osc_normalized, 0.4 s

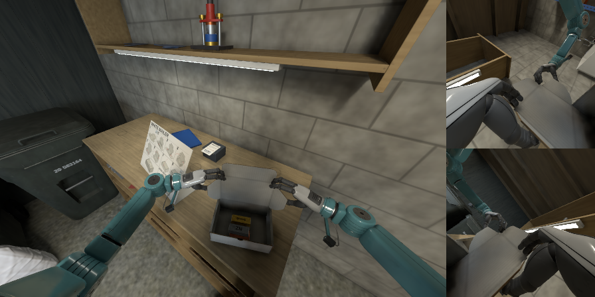R 491 -118 202, 43 67 -61, 16 61 78, 69, tips 13 3 124, 21 87 125, 4 87 125. L 491 122 202, 42 -67 -61, -15 61 -78, 68, tips 13 -4 124, 21 -88 125, 5 -86 125. Base. Head 11 37. Camera 114 17 673, 78 16 -61, 20 -98 0

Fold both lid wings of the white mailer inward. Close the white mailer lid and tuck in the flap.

[-0.028, 0.052, 0.061, 0.347, 0.089, -0.239, -0.11, -0.005, 0.055, -0.003, 0.000, -0.047, 0.000, 0.001, -0.024, 0.001, -0.026, -0.052, 0.055, -0.355, 0.100, 0.244, -0.13, 0.012, -0.013, 0.005, 0.000, 0.000, 0.000, -0.002, -0.002, 0.006, 0.000, 0.000, 0.000, 0.000, 0.000]
